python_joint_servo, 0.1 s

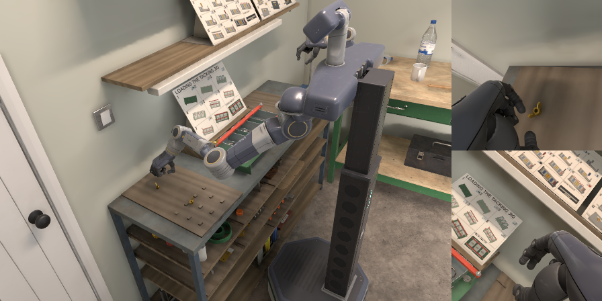R joints 96 54 -20 112 95 -100 -19, 330 -429 399, 47 12 -88, 85 23 48, 30, tips 15 24 125, 24 69 125, 6 69 125, -10 40 66, -21 40 59. L joints 38 64 -80 58 27 -72 74, 644 350 74, -1 0 -100, -67 -74 1, 17, tips 17 -24 107, 17 -70 107, 7 -43 74, -10 -40 66, -21 -39 59. Torso joints 666. Base. Camera -338 1158 1038, 50 -65 -57, -82 -56 -7
right.servo_j([1.674, 0.939, -0.358, 1.950, 1.663, -1.737, -0.328])
right.gripper.move(0.030)
right.move_thumb(0.015, 0.024, 0.125)
right.move_index(0.024, 0.069, 0.125)
right.move_middle(0.006, 0.069, 0.125)
right.move_ring(-0.010, 0.040, 0.066)
right.move_little(-0.021, 0.040, 0.059)
left.servo_j([0.665, 1.119, -1.389, 1.015, 0.480, -1.260, 1.289])
left.gripper.move(0.017)
left.move_thumb(0.017, -0.024, 0.107)
left.move_index(0.017, -0.070, 0.107)
left.move_middle(0.007, -0.043, 0.074)
left.move_ring(-0.010, -0.040, 0.066)
left.move_little(-0.021, -0.039, 0.059)
torso.move(0.666)
base.move(0.000, 0.000, 0.000)

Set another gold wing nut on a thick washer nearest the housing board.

right.servo_j([1.675, 0.939, -0.357, 1.950, 1.664, -1.738, -0.328])
right.move_ring(-0.010, 0.040, 0.065)
right.move_little(-0.021, 0.040, 0.060)
left.servo_j([0.576, 1.128, -1.346, 0.793, 0.473, -1.188, 1.319])
left.gripper.move(0.018)
left.move_index(0.017, -0.069, 0.108)
left.move_middle(0.007, -0.044, 0.074)
left.move_little(-0.021, -0.039, 0.060)
